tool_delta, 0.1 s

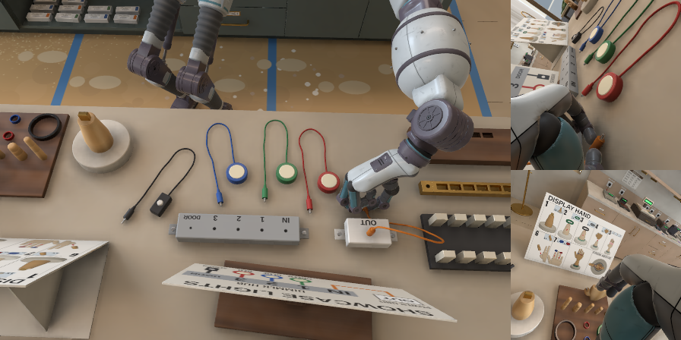R -458 499 627, 0 100 0, -42 0 -91, 119, tips 21 -14 152, 30 130 154, 6 130 155. L 243 818 344, 6 92 -38, 99 0 15, 0, tips 24 -43 133, 27 -71 134, 9 -56 79. Camera 820, 0 88 48, 100 0 0

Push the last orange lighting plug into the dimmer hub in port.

R500500499 L515507487496502495500t502491496i501506498m500500500
